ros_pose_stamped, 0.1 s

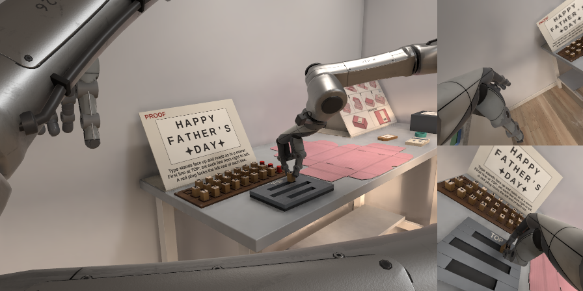R 671 -247 50, -5 -1 -100, 99 -15 -5, 2, tips 17 39 134, 19 65 135, 7 49 67, -12 46 60. L 584 335 280, 0 0 -100, -100 0 0, 104, tips 9 10 133, 25 -112 135, 6 -113 135, -11 -113 131. Base. Camera 142 495 364, 72 -65 -25, -68 -73 -5
right_pose: {position: {x: 0.6706, y: -0.2469, z: 0.0503}, orientation: {x: -0.758, y: -0.651, z: 0.022, w: 0.013}}
right_gripper: {position: 0.0021}
right_thumb: {thumb_x: 0.0166, thumb_y: 0.0385, thumb_z: 0.1337}
right_index: {index_x: 0.0187, index_y: 0.0648, index_z: 0.1350}
right_middle: {middle_x: 0.0070, middle_y: 0.0488, middle_z: 0.0674}
right_ring: {ring_x: -0.0115, ring_y: 0.0464, ring_z: 0.0598}
left_pose: {position: {x: 0.5845, y: 0.3351, z: 0.2803}, orientation: {x: 0.707, y: -0.707, z: -0.001, w: 0.001}}
left_gripper: {position: 0.1037}
left_thumb: {thumb_x: 0.0088, thumb_y: 0.0099, thumb_z: 0.1331}
left_index: {index_x: 0.0249, index_y: -0.1125, index_z: 0.1348}
left_middle: {middle_x: 0.0065, middle_y: -0.1126, middle_z: 0.1353}
left_ring: {ring_x: -0.0114, ring_y: -0.1133, ring_z: 0.1313}
base: {forward: 0.0000, left: 0.0000, turn_left: 0.000}

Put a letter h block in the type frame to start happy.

right_pose: {position: {x: 0.6715, y: -0.2475, z: 0.0462}, orientation: {x: -0.764, y: -0.645, z: 0.020, w: 0.006}}
right_gripper: {position: 0.0004}
right_thumb: {thumb_x: 0.0216, thumb_y: 0.0575, thumb_z: 0.1267}
right_index: {index_x: 0.0207, index_y: 0.0458, index_z: 0.1274}
right_middle: {middle_x: 0.0070, middle_y: 0.0481, middle_z: 0.0676}
right_ring: {ring_x: -0.0115, ring_y: 0.0464, ring_z: 0.0597}
left_pose: {position: {x: 0.5846, y: 0.3352, z: 0.2801}, orientation: {x: 0.707, y: -0.707, z: 0.000, w: 0.001}}
